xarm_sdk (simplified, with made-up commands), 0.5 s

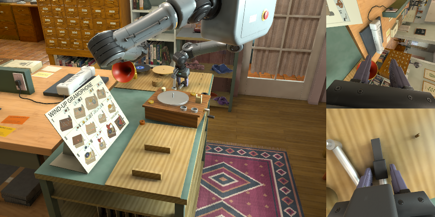R 493 -272 29, 11 -33 -94, -95 -31 0, 43. L 506 256 344, 88 2 -47, 47 -7 88, 43. Base. Camera -601 1069 798, 60 -63 -49, -73 -69 -1
right.set_servo_cartesian([493.4, -272.2, 28.6, 179.9, -20.0, -71.7])
right.set_gripper_position(389)
left.set_servo_cartesian([506.0, 256.3, 344.1, 118.1, -3.8, 89.0])
left.set_gripper_position(387)
base.move(0.0, 0.0, 0.0)

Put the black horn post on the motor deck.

right.set_servo_cartesian([493.0, -273.1, 26.3, 180.0, -19.9, -71.7])
right.set_gripper_position(28)
base.move(-0.2, -0.1, 0.0)
